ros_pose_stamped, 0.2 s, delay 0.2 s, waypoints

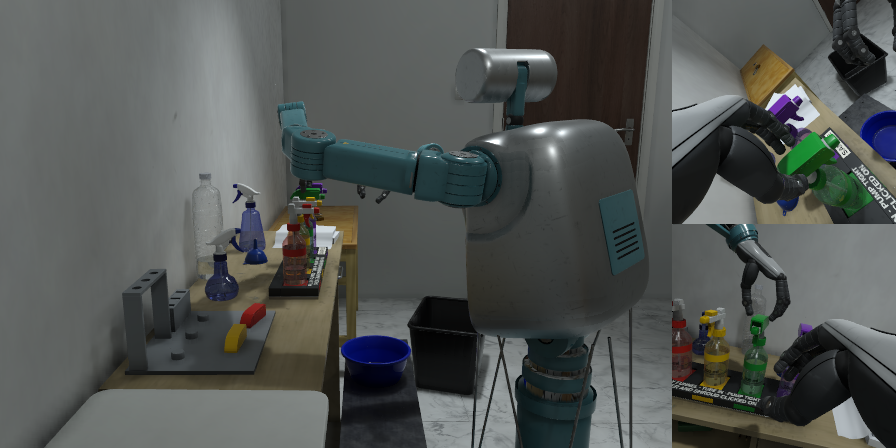R 579 -28 950, -4 64 -77, 81 47 35, 32, tips 15 24 124, 21 70 125, 4 71 125. L 670 144 989, 3 -1 -100, -65 76 -2, 36, tips 15 -21 124, 24 -72 125, 7 -73 126. Base. Camera -521 1212 1225, 69 -69 -21, -71 -71 -2
right_pose: {position: {x: 0.5785, y: -0.0276, z: 0.9501}, orientation: {x: -0.422, y: -0.840, z: -0.295, w: 0.172}}
right_gripper: {position: 0.0318}
right_thumb: {thumb_x: 0.0151, thumb_y: 0.0235, thumb_z: 0.1242}
right_index: {index_x: 0.0214, index_y: 0.0698, index_z: 0.1254}
right_middle: {middle_x: 0.0040, middle_y: 0.0707, middle_z: 0.1255}
left_pose: {position: {x: 0.6695, y: 0.1439, z: 0.9890}, orientation: {x: -0.349, y: 0.937, z: -0.009, w: 0.010}}
left_gripper: {position: 0.0364}
left_thumb: {thumb_x: 0.0148, thumb_y: -0.0211, thumb_z: 0.1241}
left_index: {index_x: 0.0240, index_y: -0.0721, index_z: 0.1255}
left_middle: {middle_x: 0.0069, middle_y: -0.0728, middle_z: 0.1257}
base: {forward: 0.0000, left: 0.0000, turn_left: 0.000}

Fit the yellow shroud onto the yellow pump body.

right_pose: {position: {x: 0.5781, y: -0.0276, z: 0.9505}, orientation: {x: -0.428, y: -0.838, z: -0.293, w: 0.170}}
right_thumb: {thumb_x: 0.0150, thumb_y: 0.0234, thumb_z: 0.1242}
right_index: {index_x: 0.0214, index_y: 0.0700, index_z: 0.1254}
right_middle: {middle_x: 0.0040, middle_y: 0.0707, middle_z: 0.1254}
left_pose: {position: {x: 0.6634, y: 0.2304, z: 1.0173}, orientation: {x: -0.443, y: 0.896, z: -0.009, w: 0.011}}
left_gripper: {position: 0.0365}
left_thumb: {thumb_x: 0.0150, thumb_y: -0.0217, thumb_z: 0.1242}
left_index: {index_x: 0.0241, index_y: -0.0719, index_z: 0.1255}
left_middle: {middle_x: 0.0068, middle_y: -0.0721, middle_z: 0.1257}
base: {forward: -0.0003, left: 0.0003, turn_left: 0.000}
